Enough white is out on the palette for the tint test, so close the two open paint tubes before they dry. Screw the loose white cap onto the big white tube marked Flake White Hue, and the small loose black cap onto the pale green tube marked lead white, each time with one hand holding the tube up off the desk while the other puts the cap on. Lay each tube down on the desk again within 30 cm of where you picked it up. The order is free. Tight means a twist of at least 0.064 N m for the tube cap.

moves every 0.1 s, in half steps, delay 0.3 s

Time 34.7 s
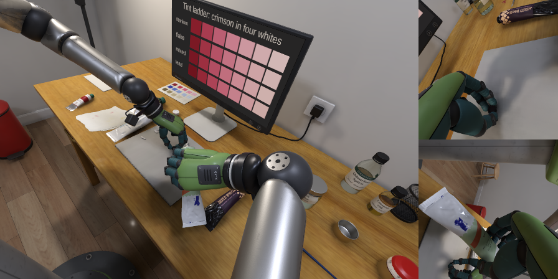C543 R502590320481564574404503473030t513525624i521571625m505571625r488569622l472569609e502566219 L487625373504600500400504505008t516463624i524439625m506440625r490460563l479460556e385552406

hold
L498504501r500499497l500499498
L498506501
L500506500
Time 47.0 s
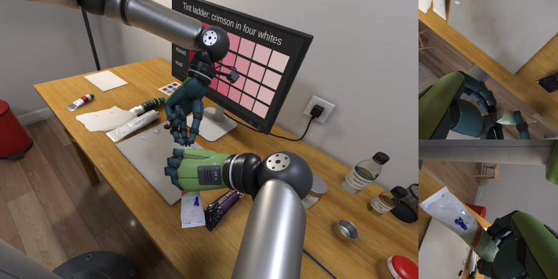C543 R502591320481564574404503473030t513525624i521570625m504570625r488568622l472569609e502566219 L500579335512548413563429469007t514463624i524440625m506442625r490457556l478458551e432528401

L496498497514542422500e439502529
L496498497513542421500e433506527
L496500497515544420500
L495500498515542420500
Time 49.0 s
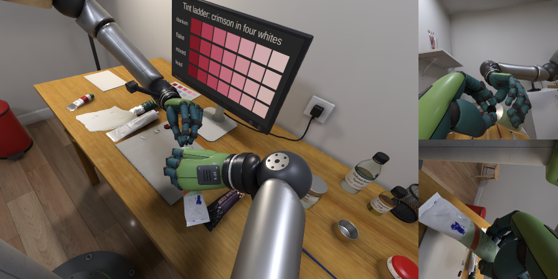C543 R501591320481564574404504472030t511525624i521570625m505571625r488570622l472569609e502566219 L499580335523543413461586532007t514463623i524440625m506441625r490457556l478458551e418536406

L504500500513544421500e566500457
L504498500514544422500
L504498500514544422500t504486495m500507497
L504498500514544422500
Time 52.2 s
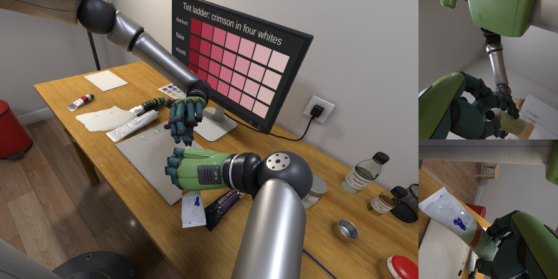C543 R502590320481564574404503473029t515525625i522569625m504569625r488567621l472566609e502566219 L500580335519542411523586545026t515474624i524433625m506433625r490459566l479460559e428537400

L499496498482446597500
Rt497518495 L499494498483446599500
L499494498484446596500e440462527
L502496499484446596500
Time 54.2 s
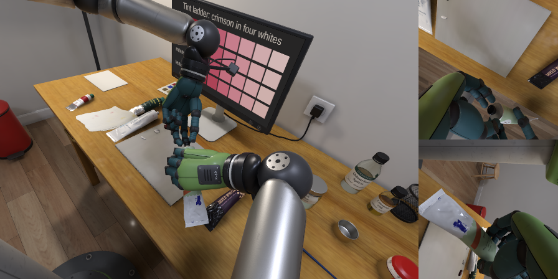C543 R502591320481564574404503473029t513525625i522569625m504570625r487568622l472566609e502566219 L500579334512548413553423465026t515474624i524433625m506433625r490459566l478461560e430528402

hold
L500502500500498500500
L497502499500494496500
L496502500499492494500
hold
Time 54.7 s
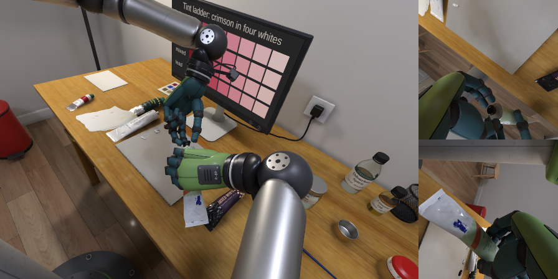C543 R502590320481564574404503473029t513525625i522569625m504570625r487568622l472566609e502566219 L500579335512548413563428469026t515474624i524433625m506433625r490459566l478461560e432527401

hold
Lt500498500i500501500m500501500
Lt500495500i500504500m500504500
hold
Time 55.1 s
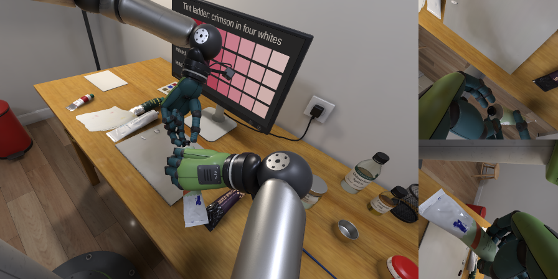C543 R502590321481564574404503473029t513525625i522569625m504570625r487568622l472566609e502566219 L499579335517547413562427472026t515474624i524433625m506433625r490459566l478461560e429528402

Lt499496500i500504500m500504500
Lt499496500i500504500m500504500
Lt500496500i500504500m501504500
Lt500496500i500504500m501504500
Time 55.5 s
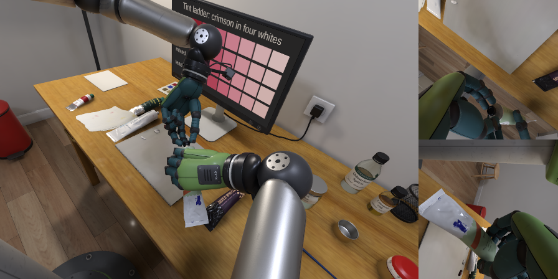C543 R502591320481564574404503473029t513525625i522569625m504570625r487568622l472566609e502566219 L499579335517547413562426472018t516470624i524436625m506437625r490459566l478461560e429528402

Lt500496500i500504500m500499500
Lt500498500i500501500m500501500
Lt501489497i499504499m499506498r500500499l501500499
Lt502484494i498507497m499509496r500500497l501499497
hold
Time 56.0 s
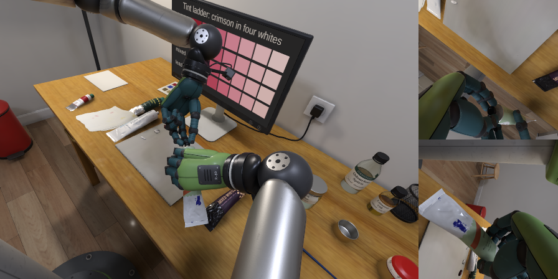C543 R502590320481564574404503473029t513525625i522569625m504570625r487568622l472566609e502566219 L499579335517547413562426472011t515466625i524441626m506439625r490459566l478461560e429528402

Lt501484494i498509497m500509496r500500497l501500497
Lt501485495r500500497l500500498
Ll500500498
Lr500500497l500500498
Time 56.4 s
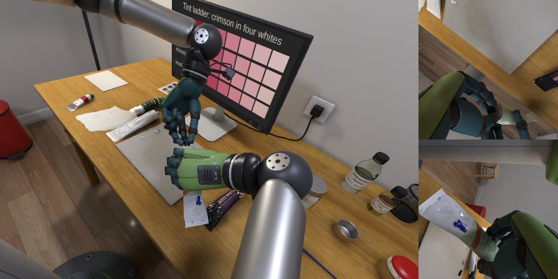C543 R502591320481564574404503473029t513525625i522569625m504570625r487568622l472566609e502566219 L499579335517547413562426472008t515464624i524441625m506441625r490459563l479460557e429528402

hold
Lr500499497l500499498
L500500500502508486500
L499500498507518468500
L499498498513528447500r499499498l500499498
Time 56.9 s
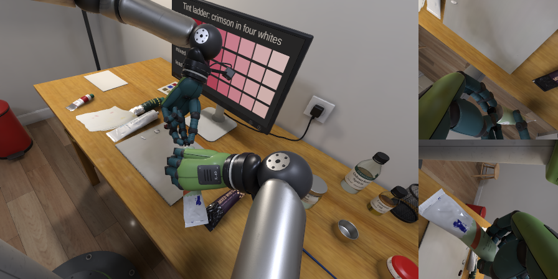C543 R502590320481564574404503473029t513525625i522569625m504570625r487568622l472566609e502566219 L499579335517547413562426472008t515464624i524442625m506441625r490459558l479460553e429528402

L499498498517538428500
L497498499518544418500t501483494r500499499l500499499
L496496497518546418500t501481493i498509497m500510496r500499500
L498498496518546416500t501479492i498511496m499511496e433510523
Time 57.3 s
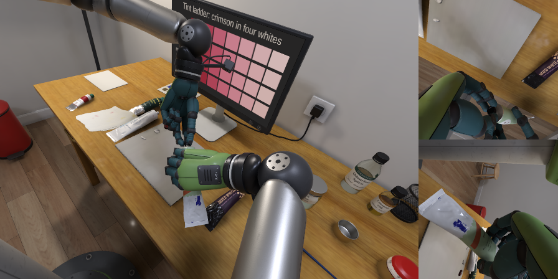C543 R502591320481564574404503473029t513525625i522569625m504570625r487568622l472566609e502566219 L499579334518548414523413456008t515464624i524442625m506441625r490458556l478459551e422527406

L496498497518544416500t501478491m499512495e429514518
L494498496518544416500e431520513
L496500495518544416500e435524509
L496502497516544417500e444522504
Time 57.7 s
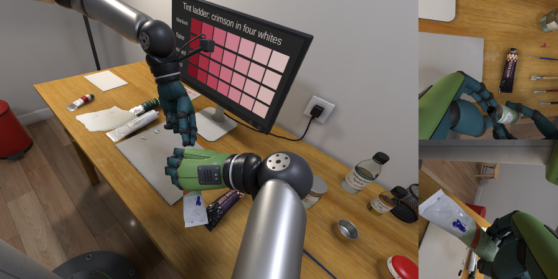C543 R502590320481564574404503473029t513525625i522569625m504570625r487568621l472566609e502566219 L499579334519549415454428448007t515464624i524442625m505442625r490457556l478458551e408530411

L495502498516544417500e461512503
Ri499491498m500493498r501496499 L495502498518544416500
L497504499518544416500
L498504501518544416500
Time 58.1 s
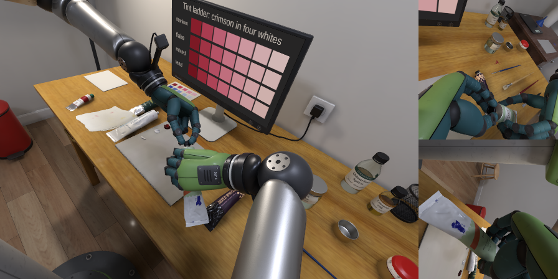C543 R502590320481564574404503472029t512526624i522569625m504570625r487569621l472566609e502566218 L499579334521548415412472463007t515463624i524442625m505442625r490457556l478458551e398533412

Rt502517496r501496500 L498504501516546417500
L496504500516546417500
L497504499517546419500t500479492
L497502499517546419500
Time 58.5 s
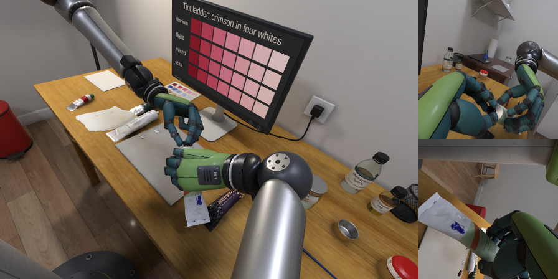C543 R502590320481564574404504472029t511526624i521569625m504570625r488569621l472566609e502566218 L499579334523547415407536495006t515463624i524442625m505441625r490457556l478458551e400530413

L499502498516546417500e564524472
L500502500516546417500
L500500500517548419500
Rt504517496r500494499 L500500500517548419500
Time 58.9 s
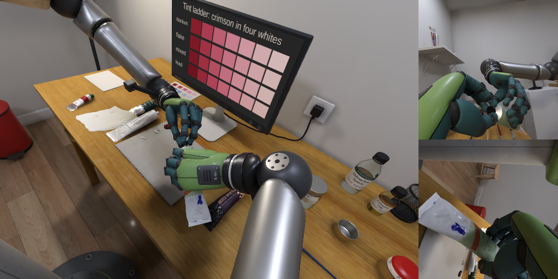C543 R501591320481564574404504472029t511526624i522569625m504570626r489570622l472566609e502566219 L499580335523545414450581529007t515464624i524443625m505441625r490457556l478458551e410534409

L503500501516546417500
L504500500516546417500e565490465
L504498500518546416500e561478469
L503496501518546418500e549472477
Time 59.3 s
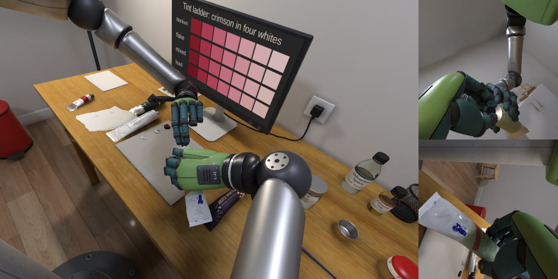C543 R501591320481564574404504472029t511526624i522569625m504570626r488570622l472566609e502566219 L499580335521544413518586548007t514464624i524443625m505442625r490457556l478458551e425538402

L503496501517546419500e536468483
Rt504517496i499491498m500491497r500493498l500499500 L503498501514540431500t499480492i498509496m500510495e524468491
L501498502511530448500t498479492i498510496
L500498500506516471500t497478491i498512495
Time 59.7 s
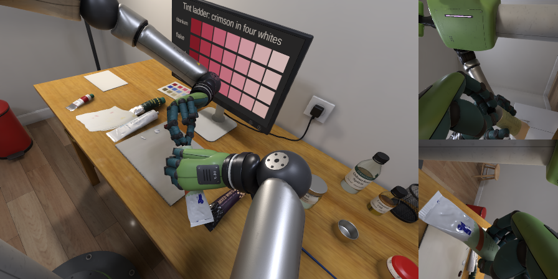C543 R501591321481564574404504472026t512527624i521567625m504570626r488570622l472566609e502566219 L499580335520544412578547541006t516464624i524443625m505443625r490457556l478458551e437535395

L500498500502506490500t496478491m501507497
hold
hold
Lt497487495i498507497m500504498
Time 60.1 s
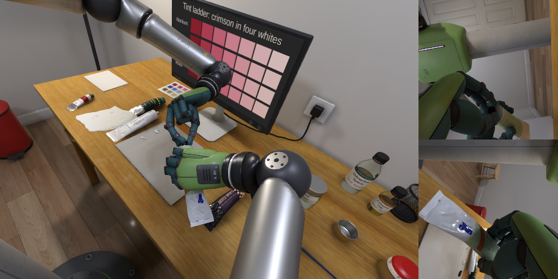C543 R501591321481564574404504472026t513527624i521567625m504570625r488570622l472565609e502566219 L500580334518544412595516527006t518464624i525442625m505445624r490457556l478458551e440529394

Lt499498500i499501500m500501500
Lt500501500i500499500m499499500
Lt500501500i500499500m500498500
Lt500500499i500498500m500498499
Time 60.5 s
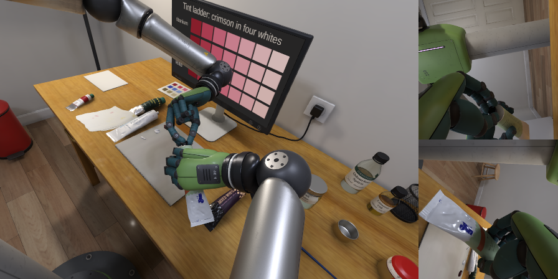C543 R501591321481564574404504472026t513527624i521567625m504570625r488570622l472565609e502566219 L500580334518544412595516527007t517465624i525441625m506445625r490457556l478458551e441529394

Lt500500499i500497500m500497500
Rt500517495 Lt499504499i500493500m500492500r500501502l500501502
Lt498506499i500492500m500491501r500503504l501502503
Lt498505499r500502506l501502506
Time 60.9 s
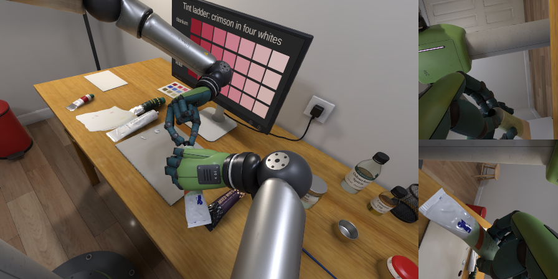C543 R502590321481564574404504472026t515527625i521567625m504569625r488568622l472565609e502566219 L500580335518544412595516527015t517470625i524439625m506442624r490457556l478458551e440529394

Lt498502500i499498500m501496501r500501504
Rt498518495r500497500 L499498503t499500500l500500503
L497496508t500499500r500500502l500500502
L497490517t500499500r500500502l500500502
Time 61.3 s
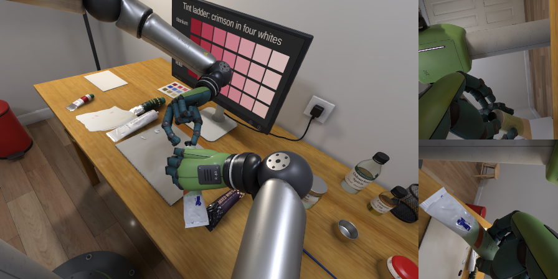C543 R502590320481564574404503473025t516527625i521567625m504568625r488567621l472565609e502566219 L499580335518544412595517527029t515476624i524432625m506433625r490460562l479461557e440529394

Rt497517495r501496499 L495484531r500500502
R503500501 L491484546500496500500r500500502
R511504508500502500500 L487490561498484501500r500500502
R519508517496508502500 L485496565493468503500t500504500i500495500m500495500
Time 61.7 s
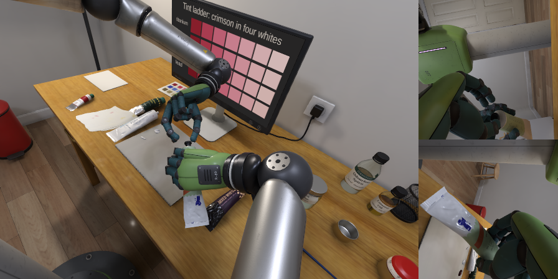C543 R502590320481564574404503473025t515527625i521567625m504568625r488567622l472565609e502566219 L499578338518544412595517527028t515475624i524432625m507432626r490460564l478461559e439528396

R525514526494516505500t496518495 L485502547487448506500t500508500i500492500m500492500
R532520529490524507500 L486504531484432508500e384508555
R532522529487530511500 L487504524482426513500e379506549
R531524527485534511500 L488504521483426519500
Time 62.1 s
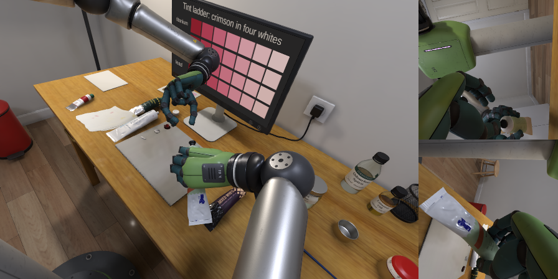C543 R506593324484566574402501479025t515527625i521567625m504568625r488567622l472565609e503567222 L497576351537540416585521548036t515479624i524428625m507427626r490460566l478460559e425529405

R528524526485536511500 L490504520483426524500
R525526526485534510500 L491504522483426526500
R525530524485534510500e498502510 L493504523484428527500
R522530523487534511500e496504506 L496502524486430531500
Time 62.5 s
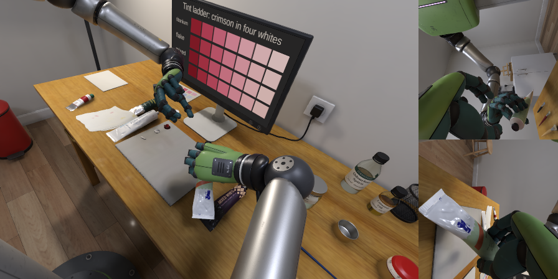C543 R512598329495571570400493500026t514526625i521566625m504568625r488568622l472565609e502567225 L496577357569538438551536578044t515483624i524424625m507424626r490460566l478460559e406529412

R518532520485536511500e494506505 L498504528485428534500
R515530517487532511500 L500504527486434531500
R512526512488526508500 L498506523489448528500
R511522508492522506500 L501504520492458524500
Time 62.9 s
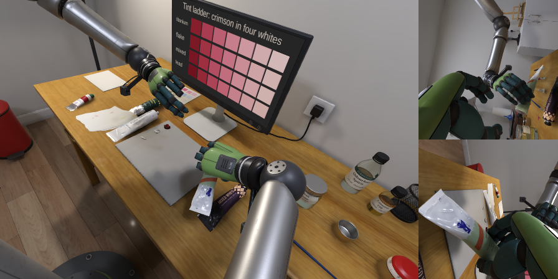C543 R518605335506579562405486527026t514526625i521566625m504568625r488568622l472565609e501568228 L495578364582551475495551586044t515483624i524424625m507424626r490460566l478460559e384529414

R508520507492520506500 L502504519492460521500
R506522508492518506500 L501504515492464520500
R505522506494516505500 L499506516492468520500
R505524506495514504500 L500506518493468517500
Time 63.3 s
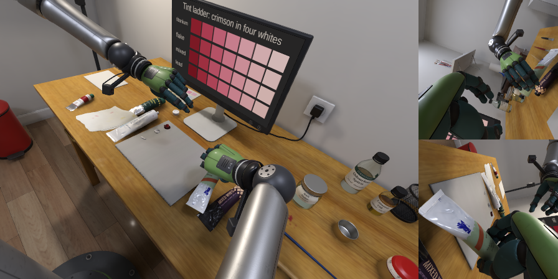C543 R521612337512584552414483548026t513526625i521566625m504568625r488568622l472565609e500570229 L494580371573568503449552568044t515483624i524424625m507424626r490460566l478460559e372531413

R505524506495512503500t497518494i500494498m501494498 L503504521493466517500e487552477
R504530505495510503500 L503506530489456523500e497556475
R504536505 L505508538483444530500
R504536503 L503514543476436534500
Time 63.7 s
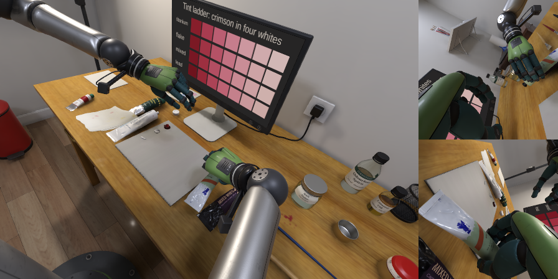C543 R522617338515587547420483558026t513526625i521566625m504568625r488568622l472565609e498572231 L493583376560578514427547549044t515483624i524424625m507424626r490460566l478460559e367543408

R504530503 L503514547473434533500
R503522501 L501518548471434532500
R500516500 L501520548468436531500
R500510500 L499518545471446527500
